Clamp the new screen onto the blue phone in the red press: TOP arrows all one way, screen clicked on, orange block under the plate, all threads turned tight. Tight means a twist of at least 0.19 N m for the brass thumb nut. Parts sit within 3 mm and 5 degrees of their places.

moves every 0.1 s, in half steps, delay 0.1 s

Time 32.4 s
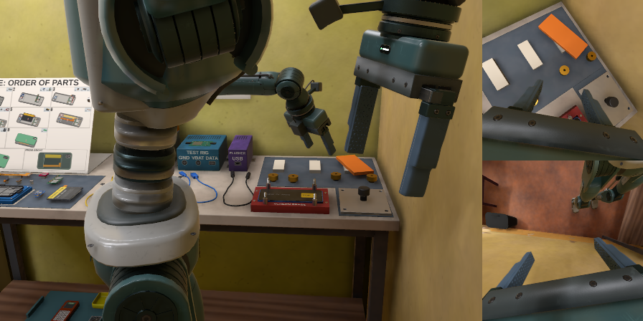C518 R533539367483599498478498598110e492450325 L550595558539587531564499423071e454547557

L546490561492448508500
L545492559491448506500
L545492559489448507500
L547494559489448505500
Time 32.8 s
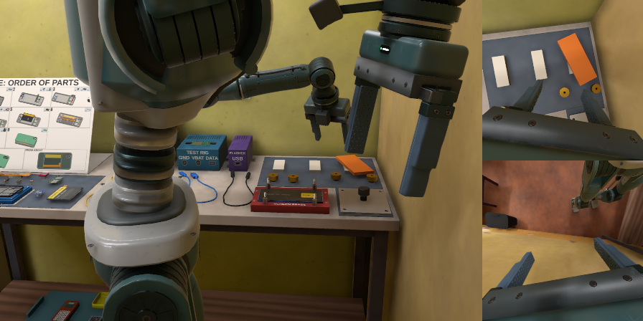C518 R533539367483599498478498598110e492450325 L560594570520591536588499453071e472552553

L547494559488448503500
L547496557490448502500
L544496555490450502500
L541498550490454500500
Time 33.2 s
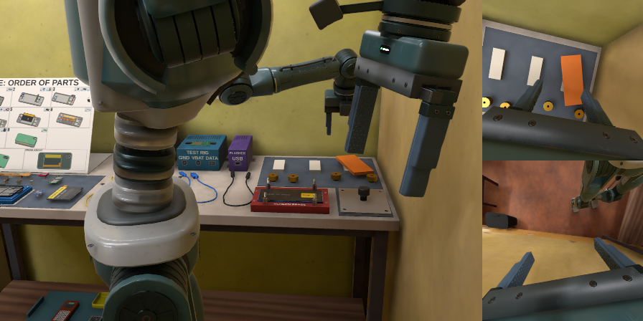C518 R533539367483599498478498598110e492450325 L570593582504595532599499489071e493549548

L535500541492462500500
L524500529496474499500
L514500517500484498500
L504500509
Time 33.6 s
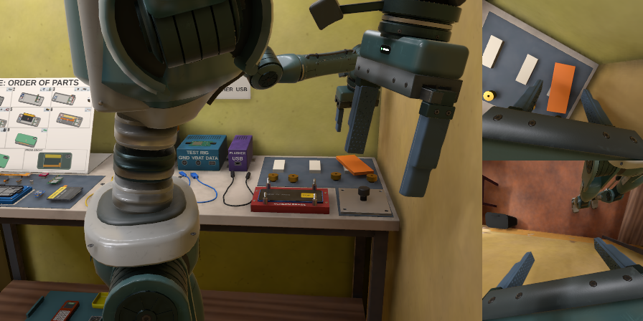C518 R533539367483599498478498598110e492450325 L577593590496596527599500514071e510539544

hold
L500500502
hold
L500502502
R500510500e500510500 L500510500e503510497
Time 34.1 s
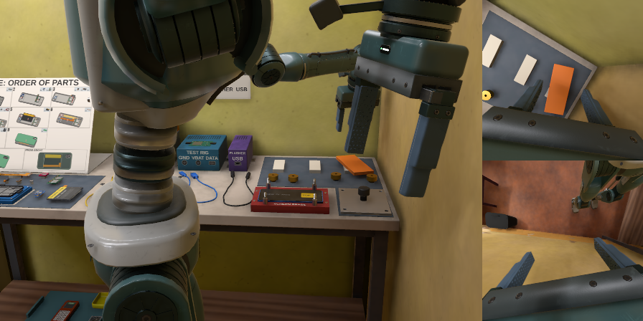C518 R533539367483599498478498598110e492450325 L577593590496596527599500515071e512538544

R500524500e500526500 L500524500e501526498
R500540500e502538500 L500542500e501540498
R500552500e506544499 L500552500e501542498
R500550500e506542499 L500550500e501540498
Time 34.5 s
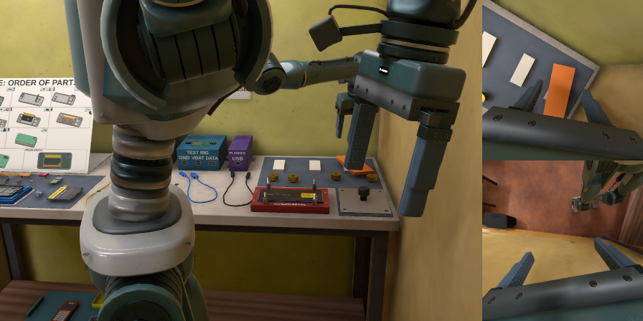C518 R533546367483599498478498598110e492454325 L577599590496596527599500515071e512542543

R500544500e502540500 L500542500e500540500
R500538500e498540500 L500538500e500540500
R500538500e498540500 L500538500e500540502
R500538500e498540500 L500540500e500540500
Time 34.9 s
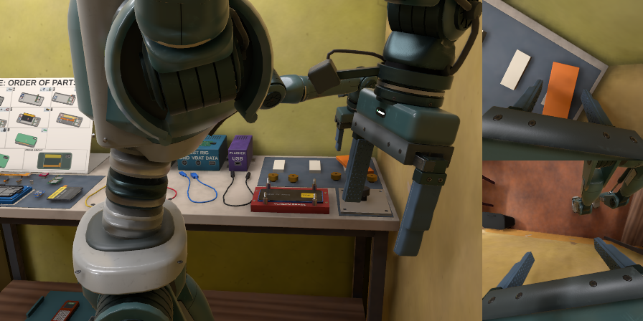C518 R533555367483599498478498598110e493463324 L577609590496596527599500515071e512551543

R500534500e496538501 L500534502e500538502
R500520500e490532502 L500520500e499532502
hold
hold
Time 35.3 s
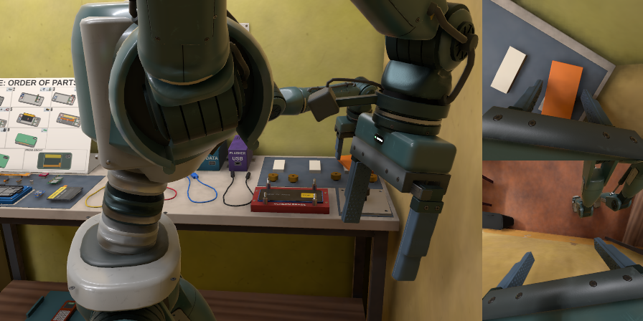C518 R533561367483599498478498598110e492471325 L577614590496596527599499515071e512559543

hold
hold
L500504500498500500500
L500510500
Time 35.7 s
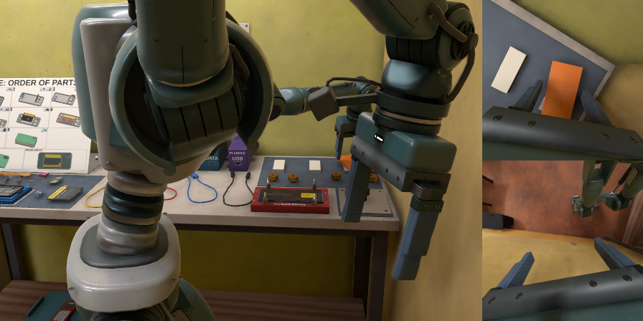C518 R533561367483599498478498598110e492471325 L577615590496596527599500515071e512559543

L500516500
L500516500
L500512500
L500506500
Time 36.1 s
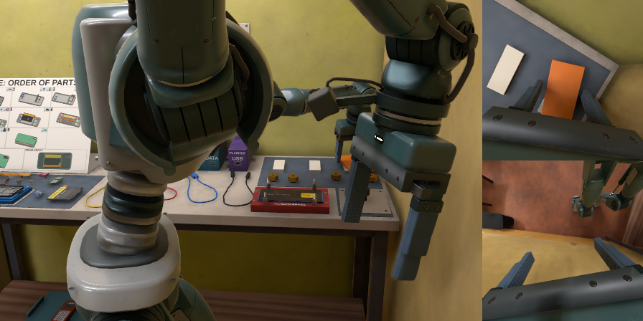C518 R533561367483599498478498598110e492471325 L577617590496596526599500515071e513559542

hold
hold
L500500500498500499483
hold
L500500500500500500500
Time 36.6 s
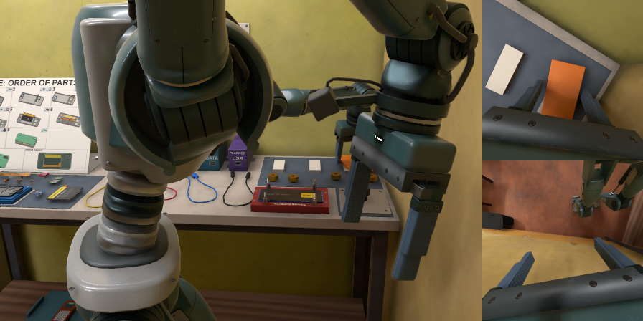C518 R533561367483599498478498598110e492471325 L577618590497597525599499516067e513559543

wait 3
L500502500500500500494
hold
hold
R500496500 L500498500
